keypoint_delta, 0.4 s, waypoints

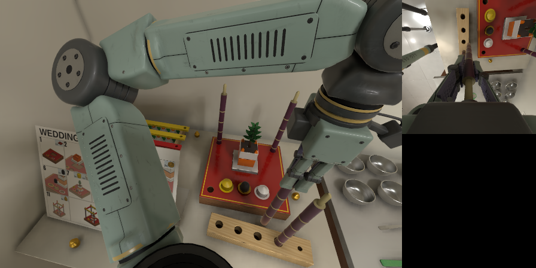R 173 280 178, 0 100 0, 28 0 96, 18. Base. Head -14 44. Camera 1346, 0 70 72, 100 0 0

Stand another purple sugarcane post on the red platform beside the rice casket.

R561495559500500504495501491 B500500500
